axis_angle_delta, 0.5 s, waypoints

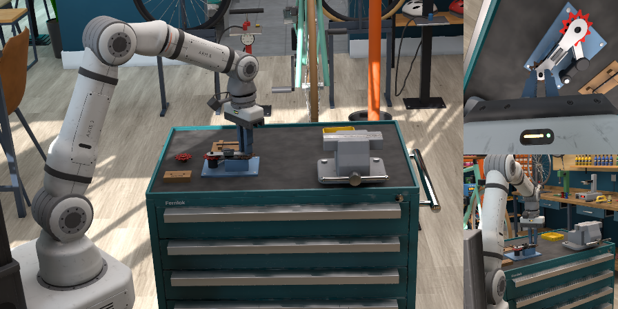R 573 -56 69, 0 0 -100, 7 100 0, 13. Base. Camera -640 -1465 856, 58 71 -40, 75 -66 -6

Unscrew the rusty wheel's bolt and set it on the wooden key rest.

position: 0.0 0.0 0.0; rotation: 0.00 0.00 -1.00 62.0
base: 0.0 0.0 0.0
